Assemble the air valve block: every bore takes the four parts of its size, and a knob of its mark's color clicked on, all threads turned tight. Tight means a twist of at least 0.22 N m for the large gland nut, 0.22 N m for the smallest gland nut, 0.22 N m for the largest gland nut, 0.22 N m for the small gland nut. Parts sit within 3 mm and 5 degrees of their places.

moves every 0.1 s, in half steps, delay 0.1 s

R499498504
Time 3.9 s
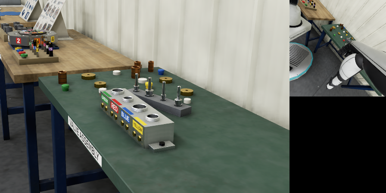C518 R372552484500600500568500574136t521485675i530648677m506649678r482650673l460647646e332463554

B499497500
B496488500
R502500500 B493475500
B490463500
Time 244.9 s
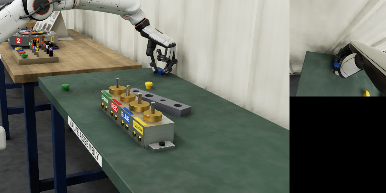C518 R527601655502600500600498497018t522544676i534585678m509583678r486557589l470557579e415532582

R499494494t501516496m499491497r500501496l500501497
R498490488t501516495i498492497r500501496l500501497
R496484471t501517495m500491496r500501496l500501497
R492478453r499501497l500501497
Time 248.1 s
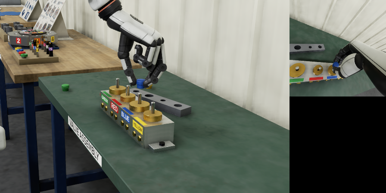C518 R507572505502600501600498500017t522545677i533584678m508581677r486561579l469560572e374492528

R497504490
hold
hold
hold
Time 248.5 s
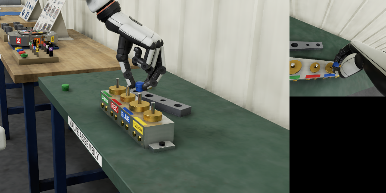C518 R506573503502600500600498500017t522545677i533584678m508581677r486561579l469560572e375492528

R498500500
hold
R498502500
R500504502
R500506502
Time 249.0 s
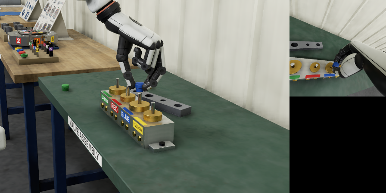C518 R506574503502600500600498499017t522545677i533584678m508581677r486561579l469560572e375492528

R500508502
R498510500
R498510500
R498510500t500521494
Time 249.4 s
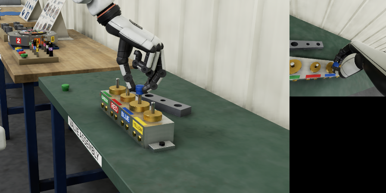C518 R506576503502600500600498499017t522545677i533584678m508581677r486561579l469560572e375492528

R498508502
R498510502
R498510502
R498514500
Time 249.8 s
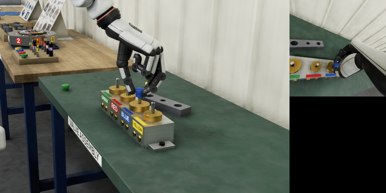C518 R506577503502600500600498499017t521544677i533584678m508581677r486561579l469560572e375492527

R498520500
R498524502
R498526502
R500500500500500500500t502523493i499491497m500491496
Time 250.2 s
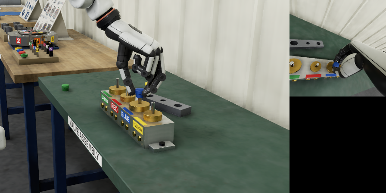C518 R506578503503600500600497499017t521544677i533584678m508581677r486561579l469560572e375492527

hold
hold
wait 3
R500498500
hold
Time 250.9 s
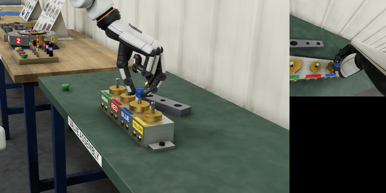C518 R507577503502600500600498499017t522545677i534584678m509581677r486561579l469560572e375492527

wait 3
R498500502500498500500t501511497i499495498m500495498
R498502502500496502500t500501500i500499500m500499500
R498502502t500499500i500501500m500501500
Rt500499500i500502500m500502500
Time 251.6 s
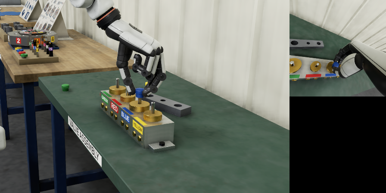C518 R506577503502600500600498501019t522543677i534585678m509582678r486561579l469560572e376492527

R500500502t500499500i500502500m500503500
R503496504t500498500i500503500m500503500
R502488516t499492499i500509500m500513500r500497504l501498504
R496482534t499488499i500511500m500514500r501496505l500498504
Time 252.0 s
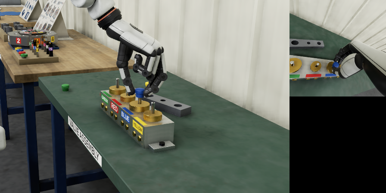C518 R507577503501600500600499501026t522540677i534588678m509586677r486561580l469560572e376492527

R481480552t500492500r501498508l500497508
R469484569t500499500r500499505l500499505
R457486581t500503500r499499504l500501504
R448490588500502500500r499500503l501500502
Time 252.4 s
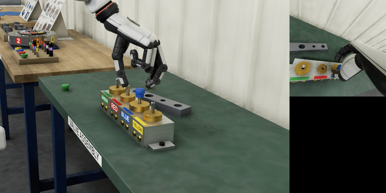C518 R501573518502600500600498501044t521533676i534598678m509599678r486557588l469557580e367491531

R444492590r500500503l501500502
R442494589r500500503
R442498587r500500503l500499502
R441502585502502502500
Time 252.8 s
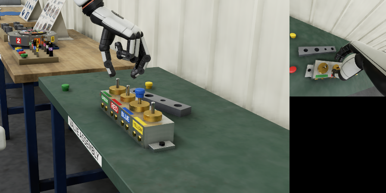C518 R489572537503600499600497500043t521534676i534598678m509599678r486557592l469557583e352491533

R438502587
R436504587l501499501
R437506585
R435510582501502504500
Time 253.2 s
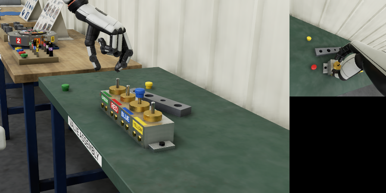C518 R477573553503600500600497499043t521534676i534598678m509599678r486557593l470555584e341492529

R435512580
R433516578
R430520576502500502500
R430524574
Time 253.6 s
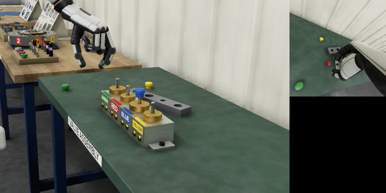C518 R460577572503600500600497497043t521534676i534598678m509599678r486557594l470555585e336494520

R429530569
R432536562501502504500
R435544550
R443548537
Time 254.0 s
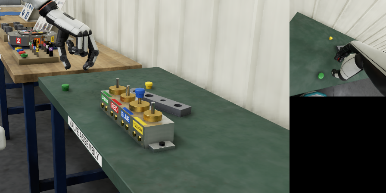C518 R447583585503600500600497496043t521534676i534598678m509599678r486557594l470555585e338495512

R457548521
R470542510
R484532502
R492520499500500502500
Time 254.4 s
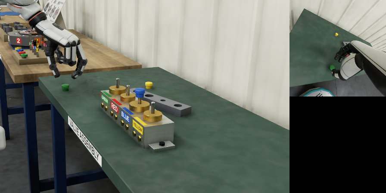C518 R438593589502600500600498496043t521534676i534598678m509599678r486557594l470555585e340495511

R498510498
R500506498
hold
R500500500
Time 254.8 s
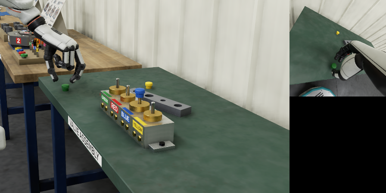C518 R437595588501600500600499496043t521534676i534598678m509599678r486557594l470555585e340495511

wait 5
R502502500
hold
hold
hold
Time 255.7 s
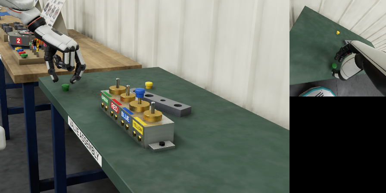C518 R438595588501600500600499496043t521534676i534598678m509599678r486557594l470555585e341495511

R500516498t500504500i500495500m500496500
R500534498
R500534498t500504500i500495500m500496500
R502520500t500503500i500495500m500496500
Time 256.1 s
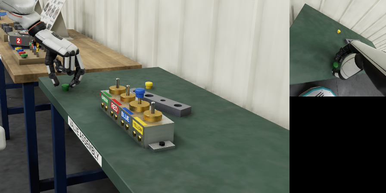C518 R438600588501600500600499496035t521538676i534593678m509595678r486557594l470555585e342494513

R500510498t500503500i500495500m500496500
Rt500503500i500495500m500496500
R500498500t500503500i500495500m500496500
Rt500503500i500495500m500496500
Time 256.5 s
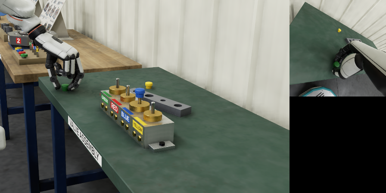C518 R438602588501600500600499496025t521542676i534587678m509589678r486557594l470555585e342494514

Rt500504500i500495500m500496500
Rt500504500i500495500m500496500
Rt500499500i499500500m500496500
Rt500504499i499497499m500499499
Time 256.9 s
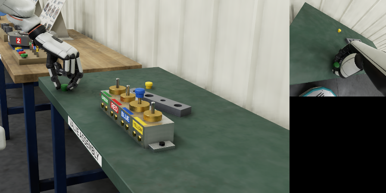C518 R438601588501600500600499496021t521542677i534584678m509585678r486557594l470555585e342494514

Rt501514497i498493498m500496498r500501497l500501497
Rt502518495i499491497m500495497r500500496l501501496
Rr500500496
Rt502516495i498490497m500492497r500500496l501501496
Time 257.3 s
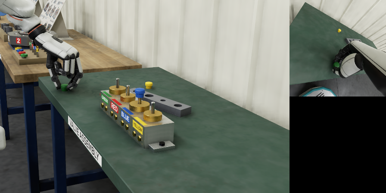C518 R438601588501600500600499496018t521545676i534583678m509586677r486557589l470556581e342494514

Rt502516496r500500496
Rr500501496l501501497
Rt502517495m499492497r500501496l500501497
R502496498
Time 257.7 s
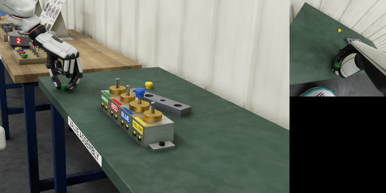C518 R438601588501600500600499496018t521545676i534583679m509585677r486558585l470558577e342494514

R508490497r499501496l500501497
R519480490
R531472480r499501497l500501497
R547466466
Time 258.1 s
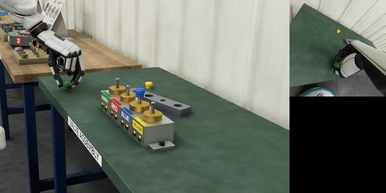C518 R443597585501600500600499496018t521545676i534583679m509585678r486559580l469559573e341494514

R558460453500498500500t502519494i498489496r500502499
R564458444t502522493i498488495m500491496r500502499
R568456438500498498500i498487495m500490496r500502499
R571456435
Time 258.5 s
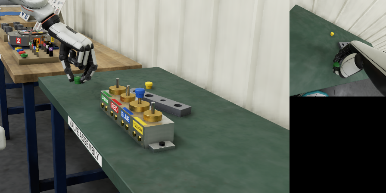C518 R455589575500600500600500498017t521545676i534582678m509585678r486561579l469559572e337494520

R569458434i497488496
R567460432498498498500
R567462432
R566464430
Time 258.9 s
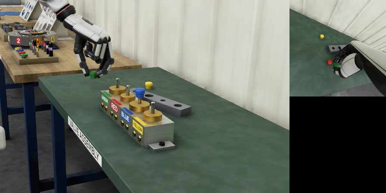C518 R473579559500600501600500499017t521545676i534582678m509585678r486561579l469559572e341492528

R563466432498498498500
R559470435
R552476440
R541482451
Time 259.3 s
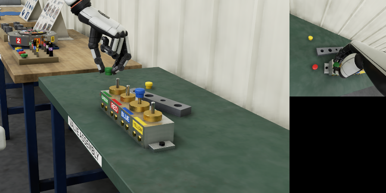C518 R484574546501600500600499500017t521545676i534582678m509585678r486561579l469559572e349491532

R529490461
R517496474500500498500
R510502483
R503504492
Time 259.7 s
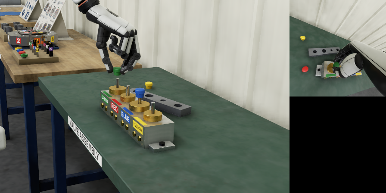C518 R489573540501600501600499501017t521545676i534582678m509585678r486561579l469559572e353491533

hold
R498500502498500498500
R498500502
hold
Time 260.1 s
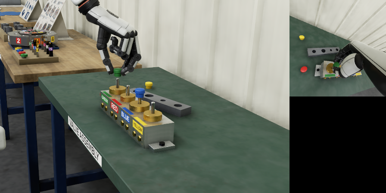C518 R489573540502600500600498501017t521545676i534582678m509585678r486561579l469559572e353491533

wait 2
R500500500t504522493
R500504500
R500508500
R498510500
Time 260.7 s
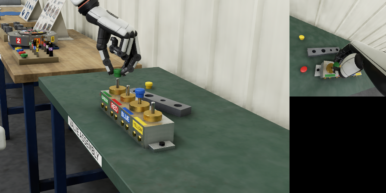C518 R489574540502600500600498501017t522545676i534583678m509585678r486561579l469559572e353491533

R498510500
R498510500
R500512500
R500512500
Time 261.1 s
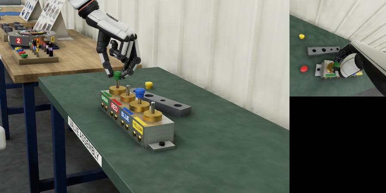C518 R489576540502600500600498501017t522545676i534583678m509585678r486561579l469559572e353491533

R500512500
R498510500
R498514500
R498518500
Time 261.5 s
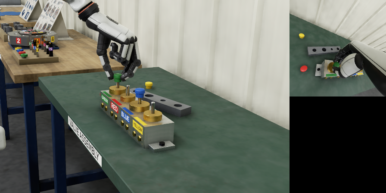C518 R489577540502600500600498501017t522545676i534583678m509585677r486561579l469559572e354490533

R498524500
R498526502
R500500500500500500500t502522493
R500500500500500502500
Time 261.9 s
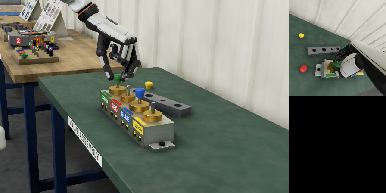C518 R489578540503600500600497501017t522545676i534582678m509585677r486561579l469559572e354491533

hold
hold
hold
hold
R500500500
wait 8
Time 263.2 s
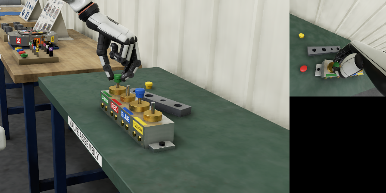C518 R489578540502600500600498500017t522545676i534582678m509585677r486561579l469559572e354491533

R498500502500498500500t501513497i499493498m500494498
R498502502t500501500i500499500m500499500
R498502500502498502500t500499500i500501500m500501500
Rt500499500i500502500m500502500r501500500l499500500
R498498502t500499500i500502500m500502500
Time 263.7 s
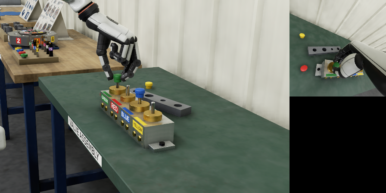C518 R489578539501600500600499502021t521543677i534584679m509586678r486561579l469559572e354491533

R498492504t500498500i500503500m500503500
R494480511t500492500i500512500m500509500r499498503l502498503
R489476525t500490500i499514500m500513500r499497509l501499504
R478486546t500494500i499510499m500509500r499499507l501498508
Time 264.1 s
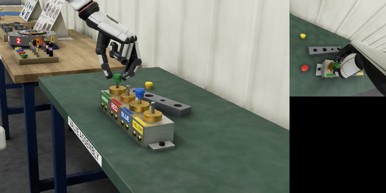C518 R487574542501600501600499502039t521536677i534596679m509596678r486559583l469558575e352491532

R467506564m500503500r500499504l501499505
R462526576498498500500r500500503
R462542578r500500503l500500502
R465554570i500499500r500500503l500500502
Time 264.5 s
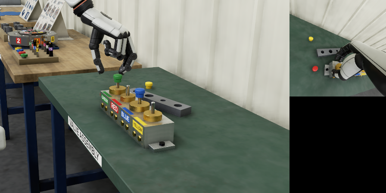C518 R481578555502600499600498502044t521534677i533599678m509599678r486558589l469557580e348491530

R470560559502498500500r500500503l500500502
R478556544r500500503l501500502
R486548528502498502500r500499502
R492534513r500499502l501499502
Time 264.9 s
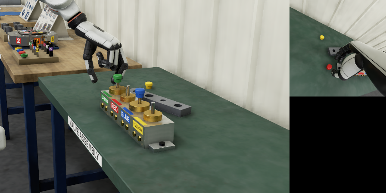C518 R475591567501600499600499504044t521534677i533598678m509599678r486558593l470557583e350491530

R495522505
R498510500
R500506500
hold
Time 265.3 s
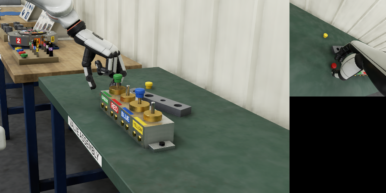C518 R474594568501600500600499504044t521534677i533598678m509599678r486557594l470556584e351491530

hold
hold
R500516498t500505500i500497500m500495500
R500534498500500498500
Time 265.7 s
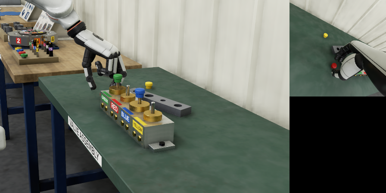C518 R474596568501600500600499504041t521535677i533597678m509598678r486557594l470556584e352491530

R500536498t500505500i500497500m500495500
R500520500t500504500i500497500m500495500
R500510498t500504500i500497500m500495500
Rt500504500i500497500m500495500
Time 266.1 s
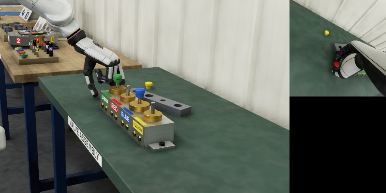C518 R475601568502600500600498504028t522542677i533593678m509590678r486557594l470556584e354491531

Rt500504500i500497500m500495500
Rt500504500i500497500m500495500
Rt500504500i500496500m500495500
Rt500499500m500501500
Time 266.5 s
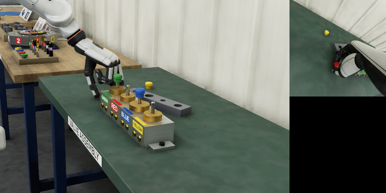C518 R475601568502600500600498504021t522544677i533588678m509586679r486557594l470556584e354491531

Ri500496500
Ri500496500
Rt500502499i500501500m500499499
Rt500510498i500499500m500496499r500500498l500500499
